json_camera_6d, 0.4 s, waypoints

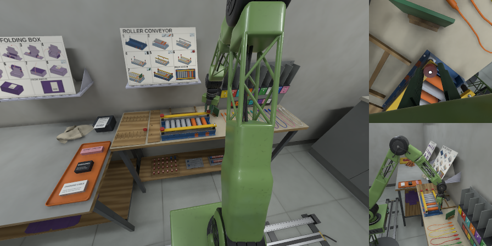R 179 -79 922, 0 75 66, 88 31 -35, 34. Base. Camera 627, 0 -75 -66
{"arm": {"position": [0.179, -0.079, 0.922], "rotation": [0.470, -0.584, 0.662, 0.883, 0.311, -0.352], "gripper": 0.034}, "base": [0.000, 0.000, 0.000]}

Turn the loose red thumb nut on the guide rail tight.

{"arm": {"position": [0.179, -0.080, 0.922], "rotation": [0.200, -0.649, 0.734, 0.980, 0.131, -0.150], "gripper": 0.034}, "base": [0.000, 0.000, 0.000]}
